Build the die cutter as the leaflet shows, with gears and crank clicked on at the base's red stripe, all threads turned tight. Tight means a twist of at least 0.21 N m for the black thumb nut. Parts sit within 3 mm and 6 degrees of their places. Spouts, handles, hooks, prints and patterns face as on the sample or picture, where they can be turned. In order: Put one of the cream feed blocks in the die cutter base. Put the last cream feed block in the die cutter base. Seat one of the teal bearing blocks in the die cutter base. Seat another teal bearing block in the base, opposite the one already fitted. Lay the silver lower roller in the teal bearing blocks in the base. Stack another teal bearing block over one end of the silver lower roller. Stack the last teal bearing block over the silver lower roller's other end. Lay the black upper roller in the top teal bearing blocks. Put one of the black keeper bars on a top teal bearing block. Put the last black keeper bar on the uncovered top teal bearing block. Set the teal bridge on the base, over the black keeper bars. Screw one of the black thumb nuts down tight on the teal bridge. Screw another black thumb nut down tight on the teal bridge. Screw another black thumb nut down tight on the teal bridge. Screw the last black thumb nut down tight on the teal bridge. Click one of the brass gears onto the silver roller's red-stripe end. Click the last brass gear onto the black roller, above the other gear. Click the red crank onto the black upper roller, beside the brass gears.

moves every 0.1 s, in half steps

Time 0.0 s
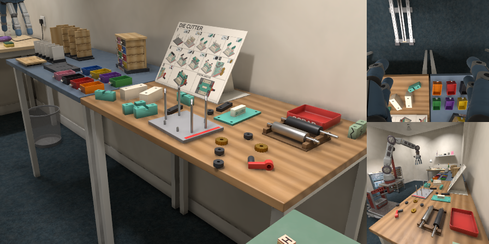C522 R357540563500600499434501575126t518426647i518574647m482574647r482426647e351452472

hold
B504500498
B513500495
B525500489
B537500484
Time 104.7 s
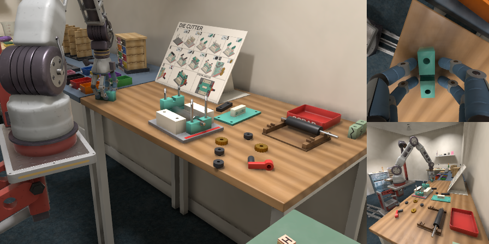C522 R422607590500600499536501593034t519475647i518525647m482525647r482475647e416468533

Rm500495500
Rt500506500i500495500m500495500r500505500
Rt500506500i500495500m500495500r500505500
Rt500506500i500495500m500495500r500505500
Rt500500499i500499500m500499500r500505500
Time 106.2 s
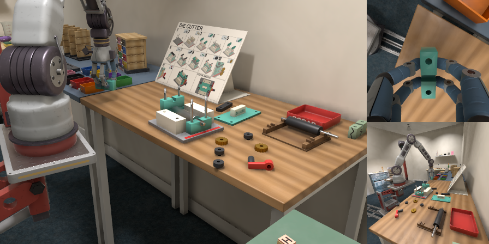C522 R424594588500600500536500593017t519485646i518518646m482517646r482484646e415462524

R524446477500498500500
R529450470500496500500
R538456462500488500500
R548462453500478500500
R562472441500472500500
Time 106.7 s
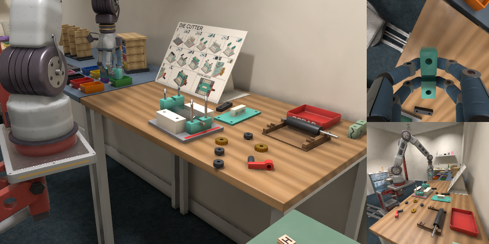C522 R433581579499600500528500596017t519485646i518518646m482517646r482484646e417454511

R571478432500470500500
R576482427498472500500
R576482427498474498500
R576484427498476498500t499532481
R576484427500476498500
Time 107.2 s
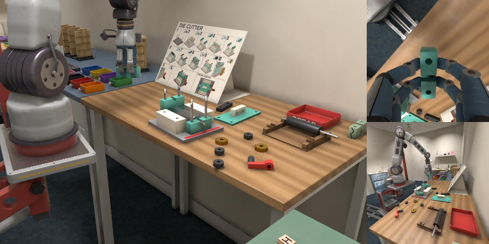C522 R453576560499600500503500600017t519485646i518518646m482517646r482484646e422450497

R576484427500476498500
R576482427498476498500
R576484427498476500500
R576484427498476500500
R576484427498474498500
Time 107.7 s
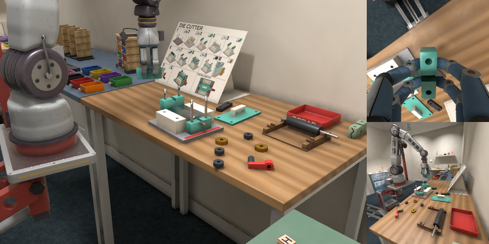C522 R474572540499600501480499598017t518485646i518518646m482517646r482484646e425448486

R576482429498474498500
R576484427498476498500
R576484427498476498500
R576484427498476500500
R576484429498476500500
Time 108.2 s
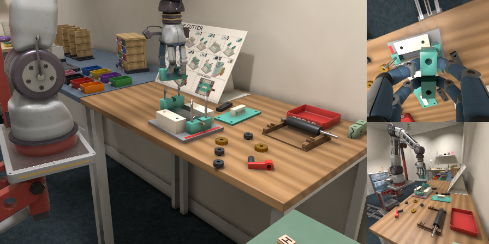C522 R494567521499600500458499591017t518485646i518518646m482517646r482484646e429448481

R574484429498472498500
R569488432498472498500
R559510445500480498500
R545534459500490500500
R524540477498496500500
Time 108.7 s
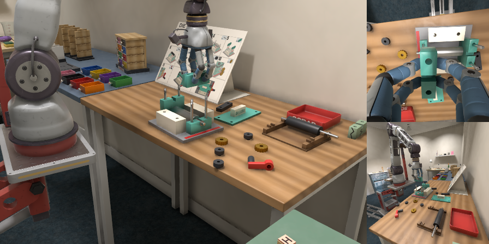C522 R511568505499600501441499581017t518485646i518518646m482517646r482484646e438450479

R509536491
R500520500
hold
hold
R500500500
hold
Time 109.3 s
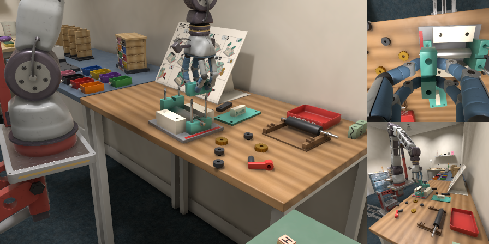C522 R512573503500600500441500581017t518485646i518518646m482517646r482484646e442451479

R502504500500498500500
R502508500500496500500
R502512500
R500512498502498500500
R500512498
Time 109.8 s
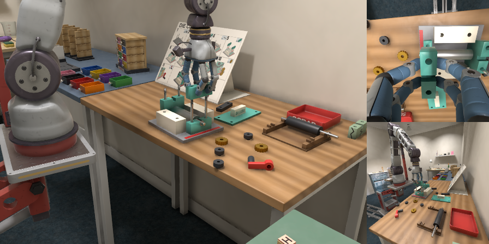C522 R512576503499600501439499579017t518485646i518518646m482517646r482484646e443452480

R500510500
R500510500
R500510500
R500512500
R500512500
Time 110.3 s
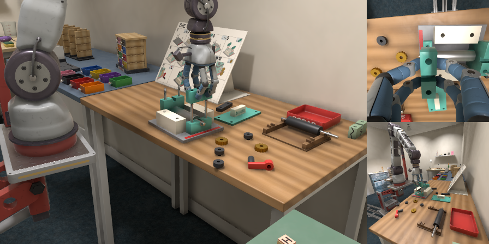C522 R512579503499600501439499579017t518485646i518518646m482517646r482484646e445453480

R500510500
R500510500
R500512500
R500510500
R500506500
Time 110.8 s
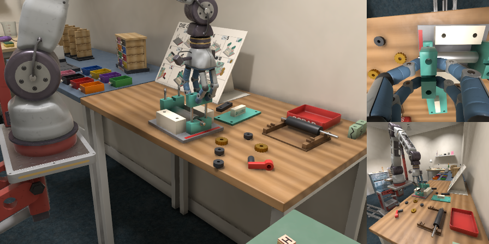C522 R512582503499600501439499579017t518485646i518518646m482517646r482484646e447454481

hold
hold
hold
R500512500
R500526500
R500540500
